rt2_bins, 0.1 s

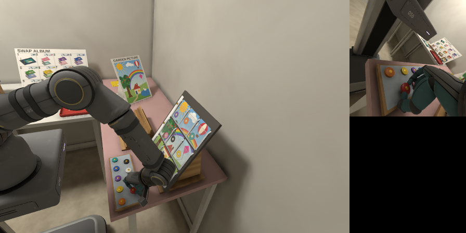R 394 -87 20, -1 2 -100, -57 82 2, 11, tips 14 22 90, 15 54 92, 5 37 56. Base. Camera 333 -450 611, 39 73 -56, 91 -40 11

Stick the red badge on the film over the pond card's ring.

0 128 128 130 127 126 128 220 128 128 128 128 128 128 128 128 128 128 128 128
